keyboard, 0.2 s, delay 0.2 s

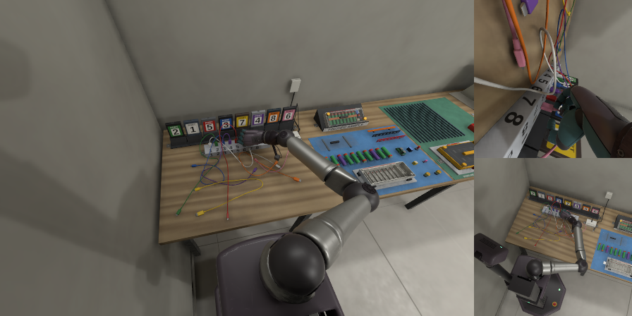R 33 700 683, -36 44 82, -91 0 -41, 8, tips 17 30 107, 18 61 107, 6 45 71, -10 41 62, -22 39 57. Base. Camera 761, 0 79 61, 100 0 0

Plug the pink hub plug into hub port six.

> z7 index 1 -1 0 ring 0 0 1
